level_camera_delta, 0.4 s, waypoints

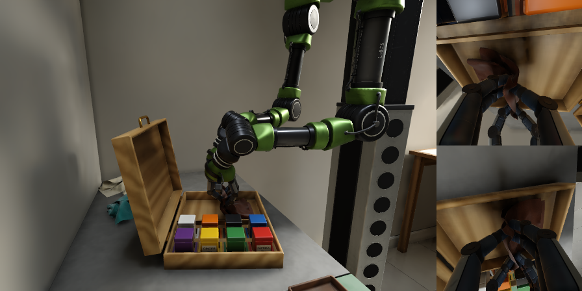R 18 329 754, 13 98 -15, 99 -14 -2, 0, tips 0 -7 144, 12 8 146, -12 6 146. L 20 329 675, 14 94 30, -98 8 18, 0, tips 0 6 144, 12 -7 146, -12 -8 146. Base. Camera 399, 0 22 98, 100 0 0

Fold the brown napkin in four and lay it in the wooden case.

R469516500501499492500t500505497i500496498m500495498 L468516499500502493500t500496499i500503499m500505498 B499500499
